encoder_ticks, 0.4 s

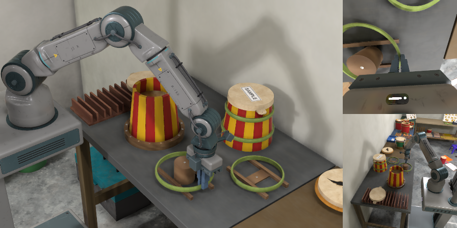R joints 55 54 -8 86 10 41 -64, 357 -504 44, 0 0 -100, -3 -100 0, 6. Torso joints 524. Camera -479 -1368 1071, 53 65 -54, 78 -63 1
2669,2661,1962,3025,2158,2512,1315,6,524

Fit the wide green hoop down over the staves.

2623,2533,1927,3069,2160,2599,1332,0,525
